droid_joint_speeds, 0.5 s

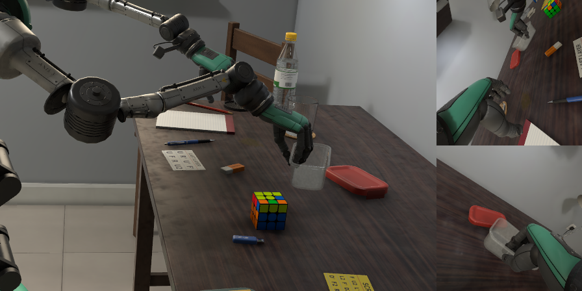R joints 62 47 -40 78 23 -65 52, 703 -411 823, 20 -10 -98, 84 -49 22, 0, tips 15 37 125, 22 50 125, 4 50 125, -12 49 122, -28 49 109. L joints 101 20 -97 74 72 -30 2, 683 -60 855, 37 -5 -93, -48 84 -24, 72, tips 15 -3 125, 21 -90 125, 4 -91 125, -12 -91 122, -27 -92 108. Torso joints 166. Camera -55 -1638 1343, 40 85 -33, 92 -39 9

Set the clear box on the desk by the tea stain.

[-0.05, 0.02, -0.02, 0.16, 0.17, 0.16, -0.28, 0.99, 0.000, 0.000, 0.000, 0.000, 0.003, 0.001, 0.001, 0.002, 0.001, 0.000, 0.000, 0.000, 0.000, 0.000, 0.000, 0.00, 0.00, 0.00, 0.00, 0.00, 0.00, 0.00, 0.25, 0.000, 0.000, 0.000, 0.000, 0.000, 0.000, 0.000, 0.000, 0.000, 0.000, 0.000, 0.000, 0.000, 0.000, 0.000, 0.000]
